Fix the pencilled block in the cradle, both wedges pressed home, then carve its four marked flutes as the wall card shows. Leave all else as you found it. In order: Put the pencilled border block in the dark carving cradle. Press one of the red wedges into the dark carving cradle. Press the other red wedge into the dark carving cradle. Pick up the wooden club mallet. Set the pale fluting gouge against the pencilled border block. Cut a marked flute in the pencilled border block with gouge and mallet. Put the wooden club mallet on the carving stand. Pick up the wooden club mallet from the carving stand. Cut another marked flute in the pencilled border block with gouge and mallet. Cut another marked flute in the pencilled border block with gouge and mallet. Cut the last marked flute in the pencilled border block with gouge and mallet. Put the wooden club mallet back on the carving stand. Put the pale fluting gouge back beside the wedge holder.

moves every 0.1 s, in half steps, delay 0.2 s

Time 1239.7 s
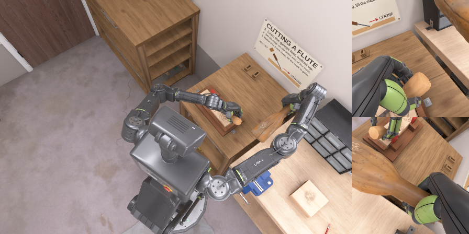C565 R634801395520593468438537569000t515545621i522548625m505542621r488547622l473547608e601753333 L573827397524592468416503447032t515478624i522431626m504432625r488436621l473434609e468799423

hold
hold
hold
hold
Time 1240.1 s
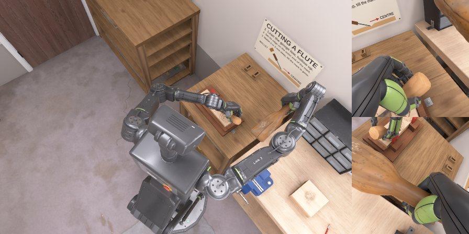C565 R634801395520592467437538568000t515545621i522548625m505542621r488547622l473547608e600753334 L573828397524592468416503446032t515479624i522431626m504432625r488436621l473434609e468800423

R486494496
R485494497
R486494496
hold
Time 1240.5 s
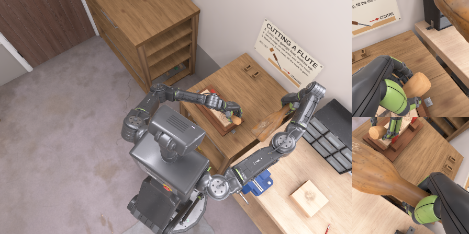C565 R633801396520592467437538568000t515545621i522548625m505542621r488547622l473547608e601752334 L573828397524592468416503447032t515479624i522431626m504432625r488436621l473434609e468799423

hold
R488488491495502503500 L496490500498502501500
R484482488493502504500 L496486500496504502500
R484478488491502505500 L494486501494504501500
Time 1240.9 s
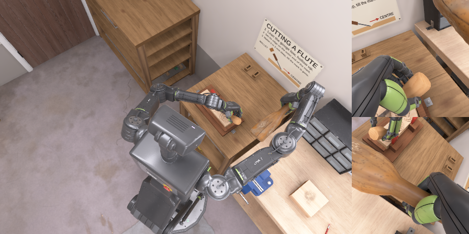C565 R633801396520592467438538568000t515545621i522548625m505542621r488547622l473547608e601752334 L573828397524592468415503447032t515479624i522431626m504432625r488436621l473434609e468799423

R485482490 L494492501492504502500
R486488491495500503500 L494494501493504504500
L496496500495504503500
L497500499
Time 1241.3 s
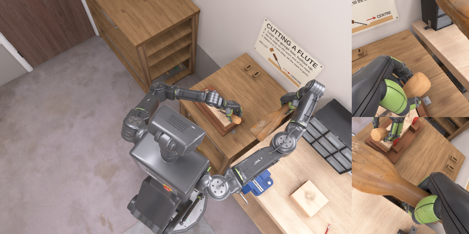C565 R632798395520591464438540568000t515545621i522548625m505542621r488547622l473547608e600751334 L572826398521590463414499449032t515479624i522431626m504432625r488436621l473434609e468798424

L497504499
hold
hold
hold
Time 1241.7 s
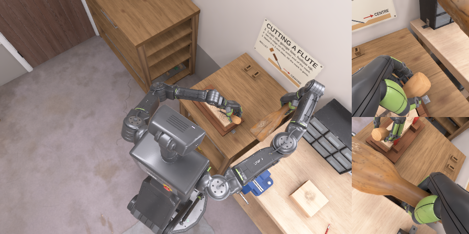C565 R632798394520591464439541568000t515545621i522548625m505542621r488547622l473547608e601751333 L572826398520590461413497451032t515479624i522431626m504432625r488436621l473434609e468798424

L495492498
L492488498
L492494498
L495502498
L496504497
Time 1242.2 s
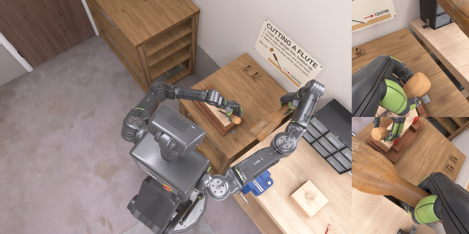C565 R632798394520591464439541568000t515545621i522548625m505542621r488547622l473547608e601751333 L572826397520590461413497450032t515479624i522431626m504432625r488436621l473434609e468798424

hold
hold
hold
R461528537505518502500
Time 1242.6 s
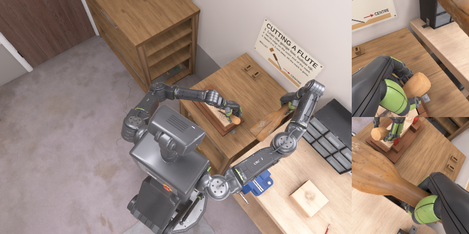C565 R632798394520591464439541568000t515545621i522548625m505542621r488547622l473547608e601751333 L571826397520590461413497450032t515479624i522431626m504432625r488436621l473434609e467798424

R431562578515534499500 L497498499
R415578600521540498500e504534503
R431558583517534498500 L496500500
R502480483496498505500
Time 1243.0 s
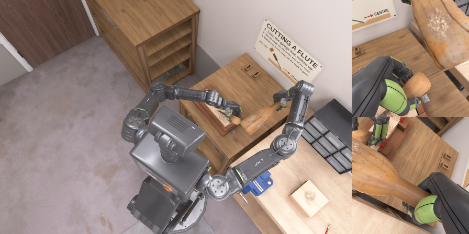C565 R623808405517593469451536579000t515545621i522548625m505542621r488547622l473547608e602754333 L572827397520590461413497450032t515479624i522431626m504432625r488436621l473434609e467798424

R574404385476462511500i495467477
R581400377476464511500i495466476
R534450432488482511500i495464475
hold
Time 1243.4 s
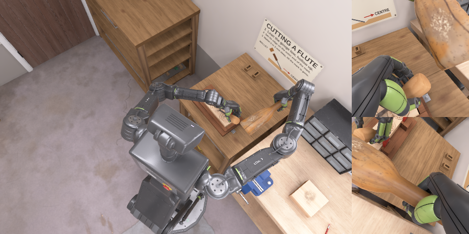C565 R629801398520591465443540571000t515545621i522548625m505542621r488547622l473547608e602753332 L571827398520590461413497450032t514479624i522432625m504432625r488436621l473434609e467798424

hold
hold
R493492495
hold
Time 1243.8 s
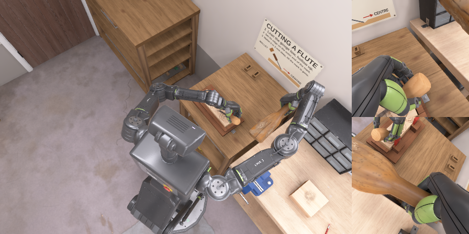C565 R631798394520591464439540568000t515546621i522548625m505542621r488547622l473547608e601751332 L571827397520590461413497450032t515479624i522431625m504432625r488436621l473434609e467799424

L498496496500500500500t506461485r500504499
hold
L497496499
R493494495
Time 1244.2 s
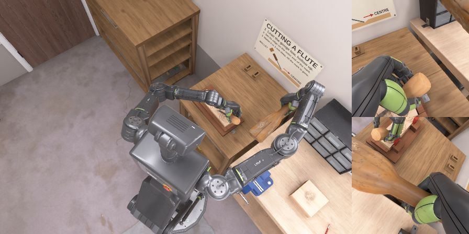C565 R632798393520591464439540568000t515546621i522548625m505542621r488547622l473547608e602751332 L572827397519590461413497450032t515479624i522431625m504432625r488436621l473434609e467799424

hold
hold
hold
L497492499
L498490501
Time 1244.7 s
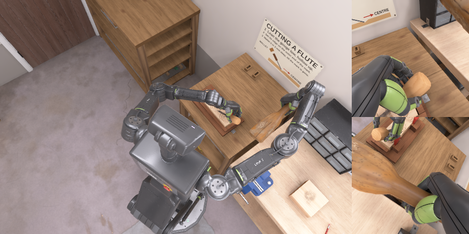C565 R632798393520591464439541568000t515546621i522548625m505542621r488547622l473547608e602751332 L572827397519590461413497450032t516478624i522430625m504432625r488437621l473434609e467798424

L498494501
L497502499t503462485r500504499
L497504499
hold
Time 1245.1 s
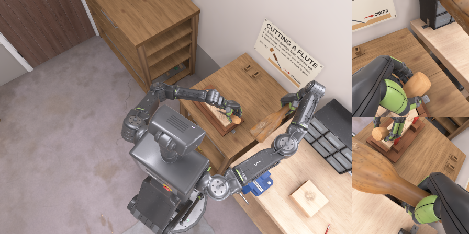C565 R632798393520591464439541568000t515546621i522548625m505542621r488547622l473547608e602751332 L572826397519590461413497450032t516478624i522430625m504432625r488437621l473434609e468798424

hold
hold
L496492500
L496488500
L497494499
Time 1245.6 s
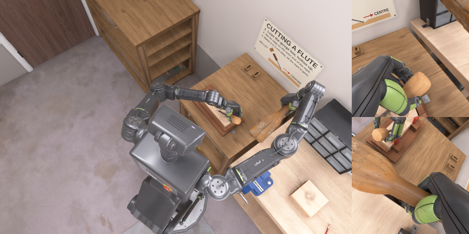C565 R632798393520591464439541568000t515546621i522548625m505542621r488547622l473547608e602751332 L572827397519590461413497450032t516478624i522430625m504432625r487437621l473434609e468798424

L497502499t502462486m500510496r501505498
L497504499
hold
hold
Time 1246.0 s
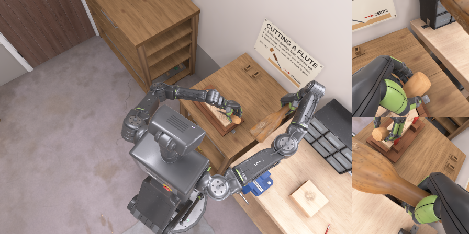C565 R632798393520591464439541568000t515546621i522548625m505542621r488547622l473547608e602751332 L572826398519590461413497450032t516478624i522430625m504432625r487437621l473434609e468798424

hold
R464526547507514501500
R437556598517530498500e490526524 L496498497
R419574616520538496500e488532525
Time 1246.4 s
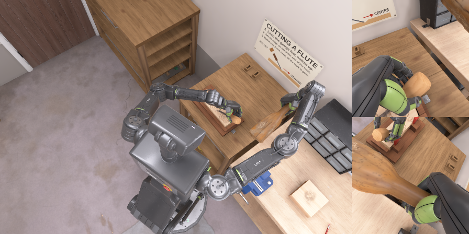C565 R632799394520591464440540569000t515545621i522548625m505542621r488547622l473547608e602751332 L572827398519590461413497450032t516478624i522430625m504432625r488437621l473434609e468798424

R429560593517532498500e490528519
R486500508500502504500e495504507
R548432424483476511500i495467477 Lt508461486i499518494r501505498
R584400382475464509500
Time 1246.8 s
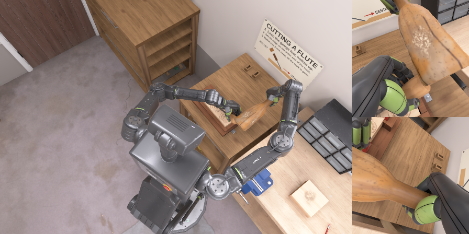C565 R619813414518594472455533583000t515544621i521546624m505541621r488547622l473548609e600757336 L571828399519590461414496450032t509480624i522433625m504432625r487435621l473434609e467799424

R557426408482472509500i495464475
R517464457490488507500
R490488490t507534479
hold
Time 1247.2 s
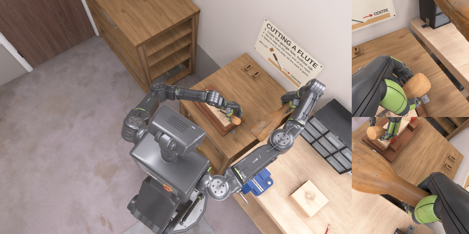C565 R634798396521591465438540568000t515546621i522549625m505542621r488547622l473547608e598751337 L572827397519590461413497450032t514479624i522431625m504432625r488436621l473434609e468799424

hold
Lt505461485i499520494r500503499
hold
hold
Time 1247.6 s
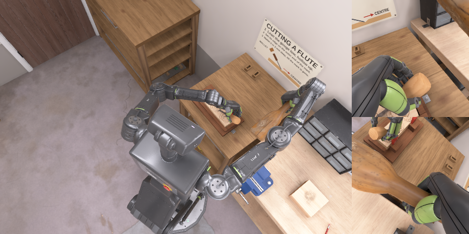C565 R633798397521591464438541567000t515545621i522549625m505542621r488547622l473547608e597751340 L572827398520590460413497450032t515479624i522431625m504432625r488436621l473434609e468799424

hold
L497496499
hold
hold
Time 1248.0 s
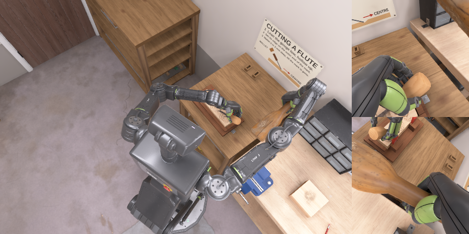C565 R634798396521591464438541568000t515545621i522549625m505542621r488547622l473547608e597751340 L572827397519590461413497450032t515478624i522430626m504432625r488436621l473434609e468799424

L496498497
hold
L495494498
L495488498
hold
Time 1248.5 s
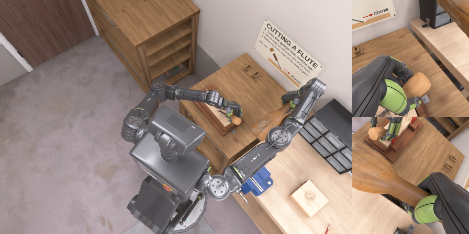C565 R634798396521591464438541567000t515545621i522548625m505542621r488547622l473547608e597751340 L572827397519590461413497450032t515478624i522430626m504432625r488436621l473434609e468799424

L495498498
L496504497
hold
hold
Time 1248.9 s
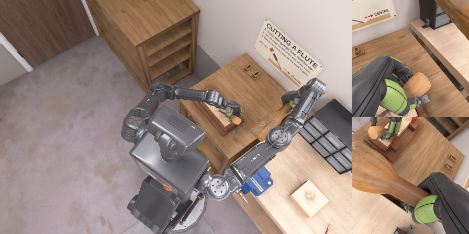C565 R633798396521591464438541567000t515545621i522548625m505542621r488547622l473547608e597751340 L572826397519590461413497450032t515478624i522430626m504432625r488436621l473434609e468798424

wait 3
L496496500
hold
hold
L496498500
hold
L496496500
L496492500
L495486498
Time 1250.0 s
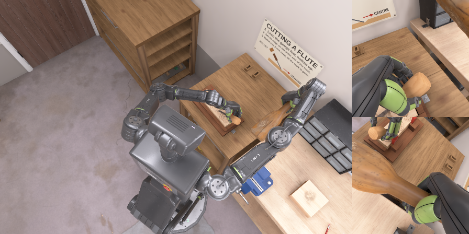C565 R633798396521591464438541567000t515545621i522548625m505542621r488547622l473547608e597751340 L572827397519590461413497450032t515478624i522430626m504432625r488436621l473434609e468799424

L495492498
L497502499
L497506499
hold
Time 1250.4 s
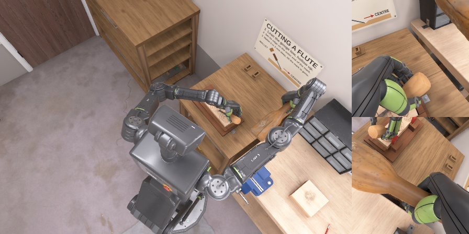C565 R633798396521591464438541567000t515545621i522548625m505542621r488547622l473547608e597751340 L571826397520590461413497450032t515478624i522430626m504432625r488436621l473434609e467798424

hold
hold
R460526524505516502500
R432558555516532500500 L496498497
R417574579521540500500
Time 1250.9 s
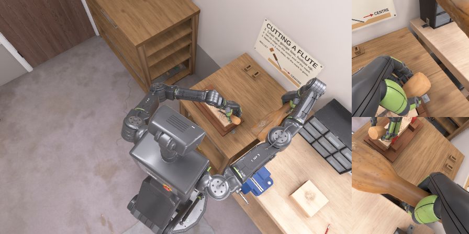C565 R633798396521591464438541567000t515545621i522548625m505542621r488547622l473547608e597751340 L572827397519590461413497450032t515478624i522430626m504432625r488436621l473434609e467799424

R426566585521538500500
R482504512502506504500e500502500
R556422411481470510500t507536478i495467476e502464492
R585396375476462511500t507536479e497456495
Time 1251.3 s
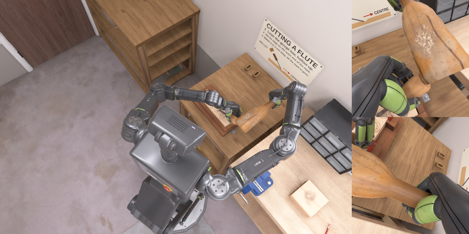C565 R620813411516595472457532584000t515545621i521546624m505541621r488547622l473547609e602758333 L571828398519590461413497450032t512479624i521431625m504432625r488434621l473434609e467799424

R551434413483474511500t507535479
R511474469i495465476
hold
hold
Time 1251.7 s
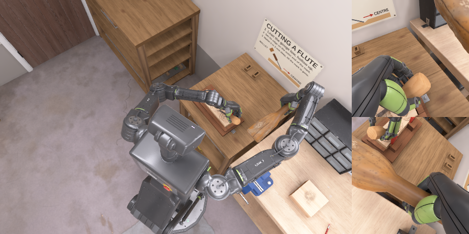C565 R633799393520592466440539569000t515545621i522548625m505541621r488547622l473547608e602752332 L572827397519590461413497450032t514478624i522431626m504432625r488435621l473434609e468799424

hold
hold
hold
hold
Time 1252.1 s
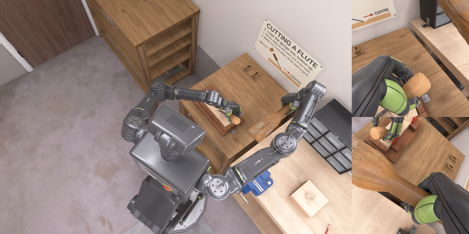C565 R633799394520591465439540569000t515545621i522549625m505541621r488547622l473547608e601751333 L571827398520590460413497450032t514478624i522431626m504432625r488435621l473434609e467799424

R491494491 L498496496
hold
Lt506462486i499521493
hold
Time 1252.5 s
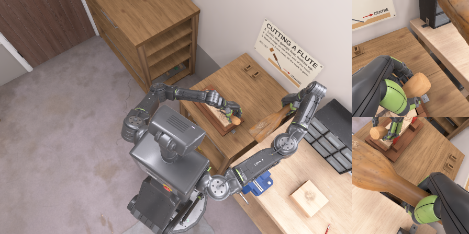C565 R633799393520592465439540569000t515545621i522549625m505541621r488547622l473547608e601751332 L572827397519590461413497450032t514478624i522431626m504432625r488435621l473434609e468799424

hold
L498492501497502504500
L499488503494502506500
L500488504492502507500
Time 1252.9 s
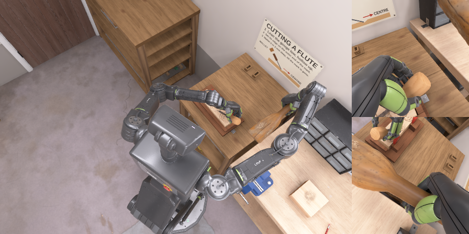C565 R633799393520591465439540569000t515545621i522549625m505541621r488547622l473547608e602751332 L572827397519590461413497450032t516478624i522430626m504432625r488436621l473434609e468799424

L500494504492502507500
L499500503494502506500
L497504499
L496502497500500500500
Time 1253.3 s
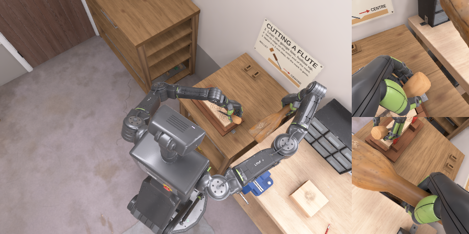C565 R633799393520592465439540569000t515545621i522549625m505541621r488547622l473547608e602751332 L572826397514588456413490452032t516478624i522430626m504432625r488436621l473434609e470797424

hold
hold
L496498500
L496496500
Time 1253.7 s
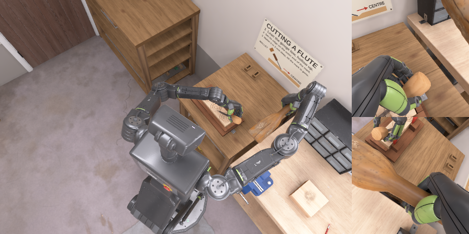C565 R633799393520591465439540569000t515545621i522549625m505541621r488547622l473547608e602751332 L572826397513588455413489453032t516478624i522430626m504432625r488436621l473434609e470797424

L496492502
L497486504
L499494503
L498502501t503463486i499523493r500503500
hold
